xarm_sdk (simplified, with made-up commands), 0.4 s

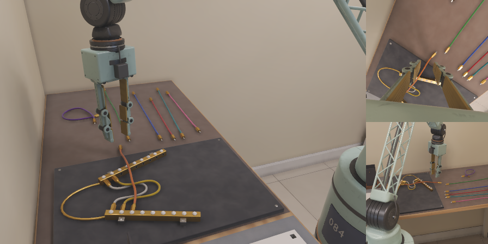R 667 -398 94, 0 9 -100, -89 -45 -4, 46. Base. Camera 751 384 547, -31 -82 -48, -94 34 2
arm.set_servo_cartesian([667.1, -397.9, 94.4, -177.6, 4.5, -63.3])
arm.set_gripper_position(223)
base.move(0.0, 0.0, 0.0)

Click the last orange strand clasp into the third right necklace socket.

arm.set_servo_cartesian([667.8, -454.1, 93.6, -179.5, 8.5, -88.6])
